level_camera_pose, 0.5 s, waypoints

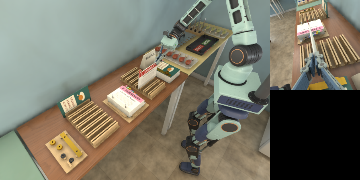R 163 587 893, -53 62 -58, -74 0 68, 3. Base. Camera 744, 2 69 72, 100 -2 0
R541647473447562442426500568003 B500500500

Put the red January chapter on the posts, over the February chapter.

R538633468440552439434513574000
